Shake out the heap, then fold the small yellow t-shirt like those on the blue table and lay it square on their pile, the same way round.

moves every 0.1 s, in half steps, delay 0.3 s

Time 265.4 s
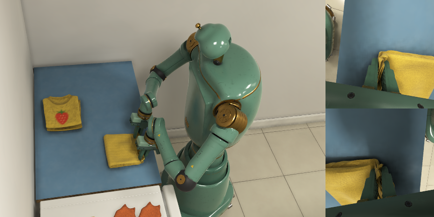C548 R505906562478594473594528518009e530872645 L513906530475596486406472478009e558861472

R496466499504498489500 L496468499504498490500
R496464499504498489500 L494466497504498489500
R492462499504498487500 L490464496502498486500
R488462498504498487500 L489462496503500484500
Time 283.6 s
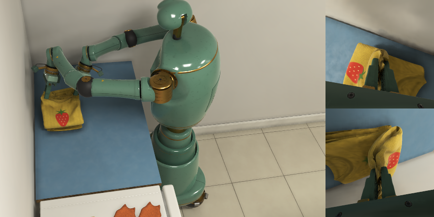C548 R426872597467582453541467415008e491841676 L394872589479587456465535587008e449817555

hold
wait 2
R498510514502502500500 L498508514
R493520529502504500500 L493520527502502500500
R491528539504504501500 L491528539504502501500
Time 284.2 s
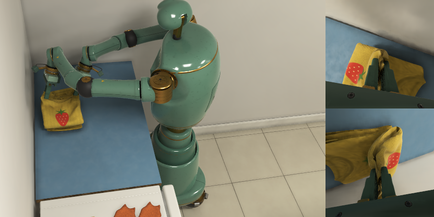C548 R426872597467582453541467415008e491841676 L394872589478587456465535587008e449817555

R491532541 L489530541506502503500
R491532539504502501500 L491532539
R492530535504504501500 L492530533504502503500
R493528527506504501500 L493528527506504503500
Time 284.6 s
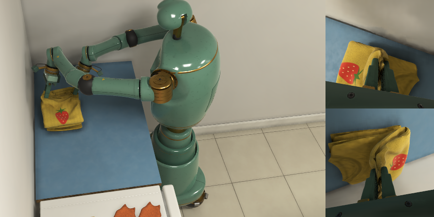C548 R424878604466583455539469413008e492844679 L392878596478588459465533588008e451820563

R496528522506504501500 L494526521
R497526520 L495526517504502501500
R497526520504504501500 L497526520506502501500
R495526517 L497526518506502501500
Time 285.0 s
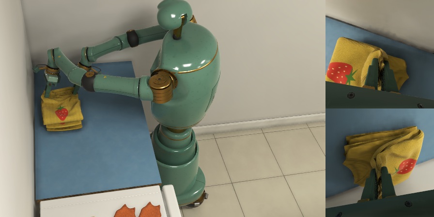C548 R422884610465584459538472412008e494846682 L390884602477589461466530589008e453824571

R498524514506502499500 L496522513504502501500
R498522512 L496520513504502501500
R498518510504502501500 L498518512504502501500
R499516508 L498516510504502501500
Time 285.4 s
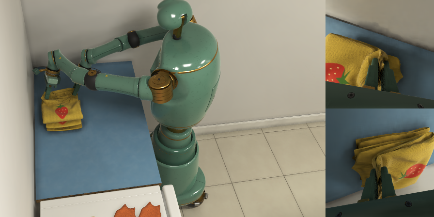C548 R421890614464585462536475410008e495848682 L390890605477591464467527590008e455826577

R499510506502502500500 L499512506
R501506504 L499506504
hold
hold
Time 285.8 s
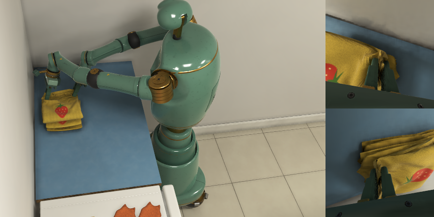C548 R421893615464586463535476410008e496849682 L389893607476591467468525591008e457827580

hold
R500500502504500501510 L498498500504500501504
R499498504506502501518 L498496502506502501518
R497496506508504501500 L497496506506502501500
R499494508508504501514 L498494510508502503514
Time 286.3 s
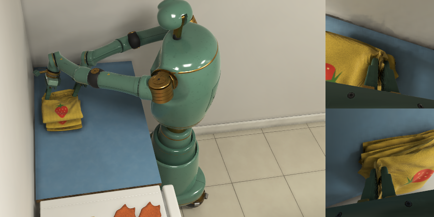C548 R421893616464586463535476409010e496849682 L389893607476591467468525591008e457828580

R498494512508504501500 L498494514510504504500
R495496515510504502513 L496496513510504502513
R495498515510504504500 L495498515510504502500
R497500518510504504509 L495498517510504504509
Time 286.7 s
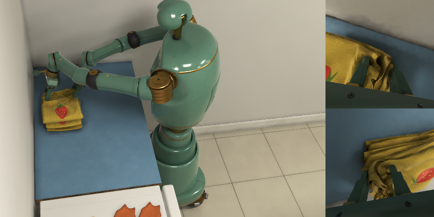C548 R421893617462587469533481407040e495848682 L389892609474592472469520593040e455827576

R497498516510504502500 L497498516510502504500
R498498514508504501500 L498498514508502501500
R499498508 L499498508506502501500
hold
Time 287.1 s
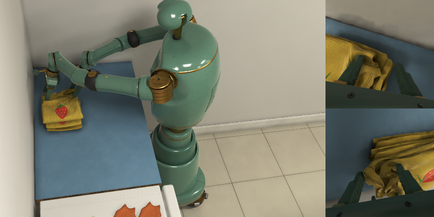C548 R420892621460588476531488406062e495847683 L387892612472594479471513595062e455827575

R500498500502500500500
hold
R502500500500500500500
R502498500
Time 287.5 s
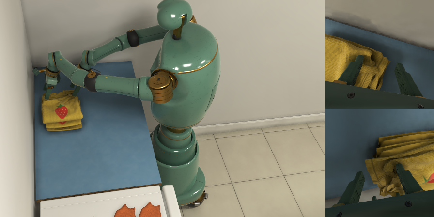C548 R419892622459589479529491405062e494846683 L387892614471594483472509596062e454827574

R502490500 L502490500
R502482498 L502482500
R502476498502502500500 L502474498
R504472501 L504472499502500500500
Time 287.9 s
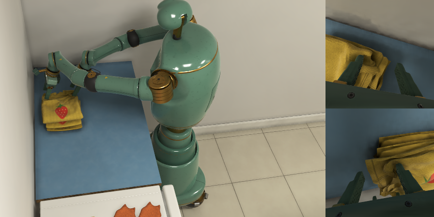C548 R419892622459589479529491405062e494846683 L387892614471594482472509596062e454827574

R504468501 L504470501
R504466499 L504468501
R504462499 L506462499
R507460495500498498500 L507458493500500498500
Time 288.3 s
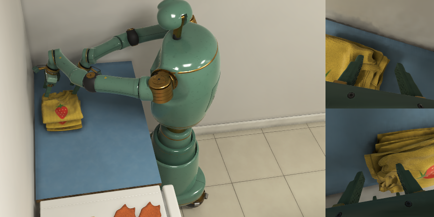C548 R420887622459589480529492404062e493844684 L387887614471594483472508596062e453825570

R510454490501498496500 L510454488499498496500e493472481
R513450486501498496500 L515450484499498494500
R515448484501498494500 L515448480501496492500
R515448480501496492500 L515448480501496492500
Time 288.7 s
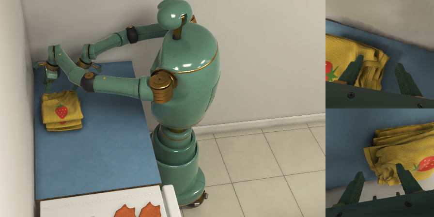C548 R421879622460589480529492405062e492840684 L389879613471594483472508596062e451820567

R515450480501496492500 L514452478499496492500
R515456484501496494500 L514456480499498494500
R512464488501498496500 L513464484501498494500
R508472489499498496500 L510470488501498496500
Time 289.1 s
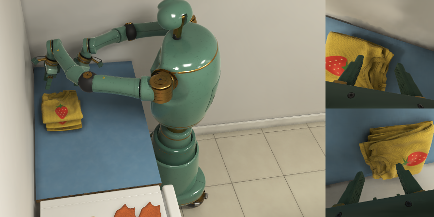C548 R423868618464591480531491405062e489833682 L392868609476596483470509595062e450815561

R505484493 L507484493
L502494498
hold
hold
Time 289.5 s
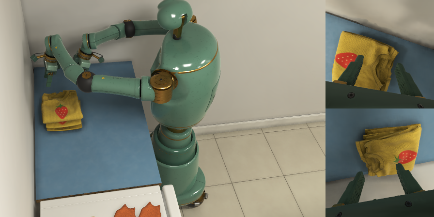C548 R425861615467592479532490406062e487830681 L394861606479596483470510595062e449812558

L510502488505502497496
L521508471511504496493
L530512456515504496500
L537516449515504496496
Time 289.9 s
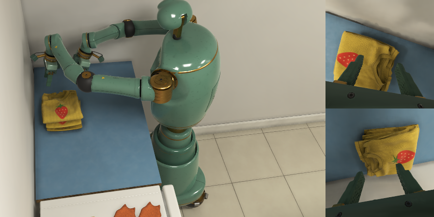C548 R426861615467592479532490406062e487829681 L394861606480596483470510595062e449812556

L540518444513504494500
L540518444513504494497
L537520447513504494500
L535524451513504494500
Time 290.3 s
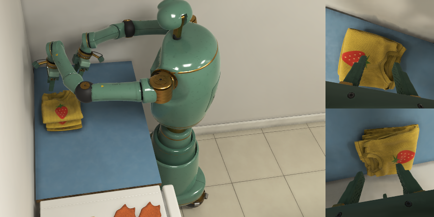C548 R426861615467592479532490406062e487829681 L400864597482598493473501596051e450815537

L532530457511504496500
L527534462509502495496
L524542466507500495500
L522548467507500495500
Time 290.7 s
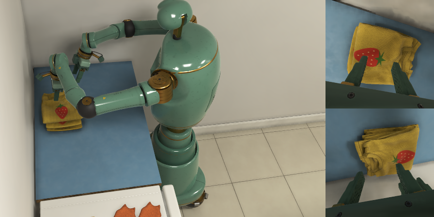C548 R426861615467592479532490406062e487830681 L407868586485599503475493597048e456820522

L521548469507502495500
L519546473507502495496
L516538478507500495500
L511526486507500495500
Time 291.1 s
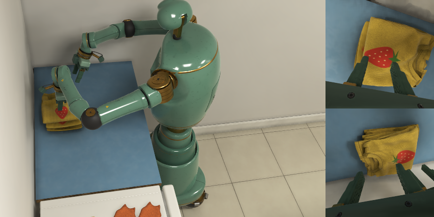C548 R426861615467592479532490406062e487830681 L412878579488599509476489596044e461825513

L507512493
hold
L502500500
hold
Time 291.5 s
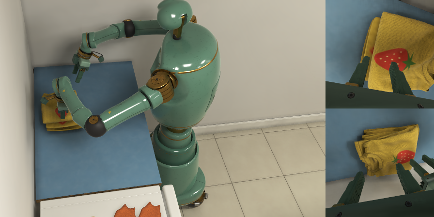C548 R426861615467592479532490406062e487830681 L415885575491599513476485596040e464827509

L500500500
L500504500
L500508498
L502510498
L502510498
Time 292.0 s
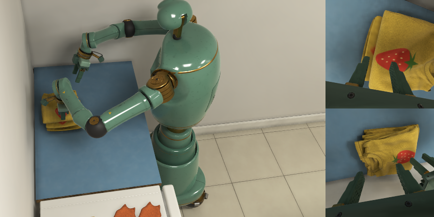C548 R426861615467592479532490406062e487829681 L415885575492599513476485596040e464828509

L502510500
L500510500
L500510500
L500510498
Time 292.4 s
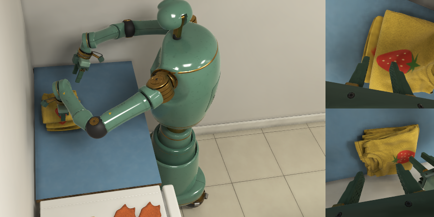C548 R426861615467592479532490406062e487829681 L415888574492599513476485596040e464829510

L500512498
L500512498
L502510500e500498498
L502510500
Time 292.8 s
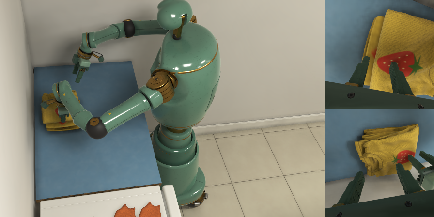C548 R426861615467592479532490406062e487829681 L415890574492599514476485596040e464830510

L500510500
L502510498
L502510498
L502510498
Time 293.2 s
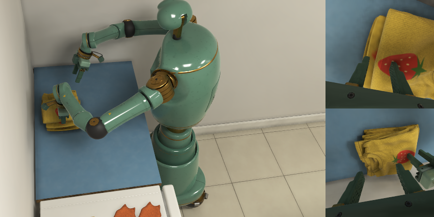C548 R426861615467592479532490406062e487830681 L415893574492599513476485596040e464830510

L500510500
L500510500
L500510500
hold
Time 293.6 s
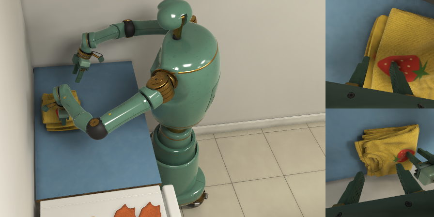C548 R426861615467592479532490406062e487830681 L415895574492599514476485596040e465831510

hold
L500500500
hold
L502500500
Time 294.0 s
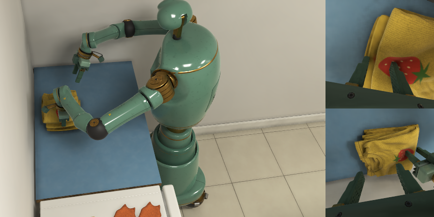C548 R426861615467592479532490406062e487830681 L415896574491599514476485596040e465832510

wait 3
L500500502504500501497
L499500506506500503496
L499500508504500503500
L499498508504500503497
L498498510506500501500
